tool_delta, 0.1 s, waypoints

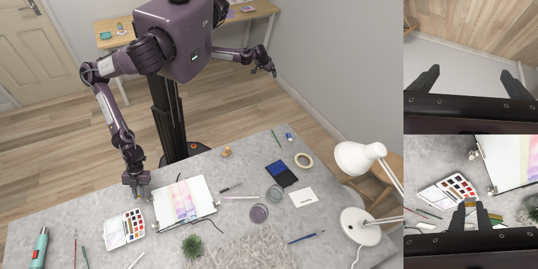R -291 893 348, -1 87 -50, 100 0 -3, 19. L 409 797 1117, 47 82 32, -61 4 79, 110. Base. Camera 1776, -1 79 61, 100 1 0

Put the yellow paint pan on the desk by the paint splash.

R515483494483500470497 L500499500500500500500 B500501500
